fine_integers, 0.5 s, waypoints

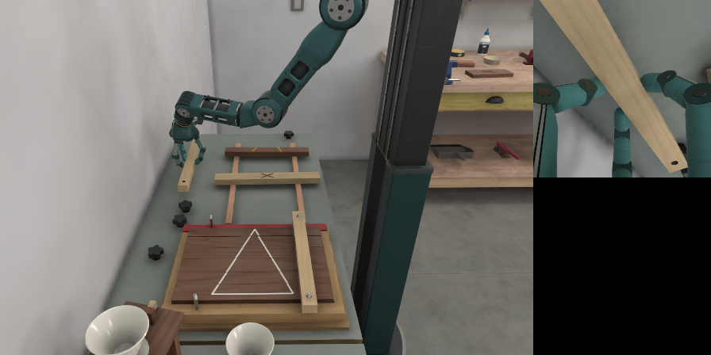R 541 -211 62, 0 0 -100, -49 87 0, 37, tips 0 -25 150, 26 15 152, -22 13 151. Base. Camera 293 1033 739, -2 -86 -52, -100 3 -1
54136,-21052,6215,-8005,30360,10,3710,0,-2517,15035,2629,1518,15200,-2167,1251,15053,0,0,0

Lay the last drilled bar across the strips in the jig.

50417,-1400,9484,-8222,30388,123,2255,0,-1683,14704,852,431,14436,-803,487,14408,-17,0,-2
